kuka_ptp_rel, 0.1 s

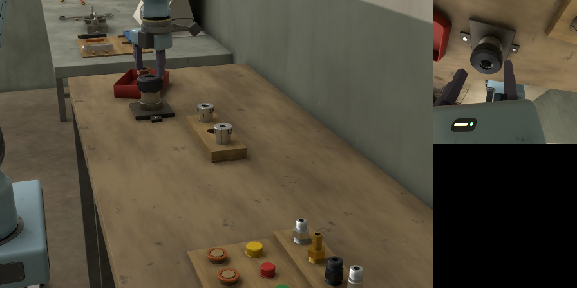R joints -64 21 -53 104 -3 76 138, 466 176 106, 0 0 -100, 43 -90 0, 72. Torso joints 386. Camera 202 -1179 489, 26 89 -38, 96 -28 -1

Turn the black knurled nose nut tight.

PTP_REL {A1 0.64, A2 -0.07, A3 0.11, A4 -3.30, A5 -1.96, A6 4.02, A7 -0.95}
